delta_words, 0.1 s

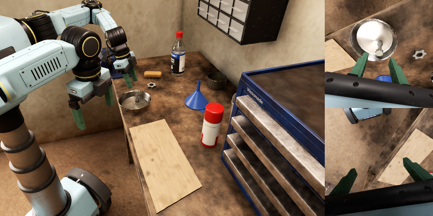R -187 425 523, 0 100 0, 46 0 89, 110. L -131 554 903, 25 96 -8, 29 0 96, 49. Camera 676, 0 61 79, 100 -1 0

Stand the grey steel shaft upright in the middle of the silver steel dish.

R right 0 L right 5 down 17 tipaway 0
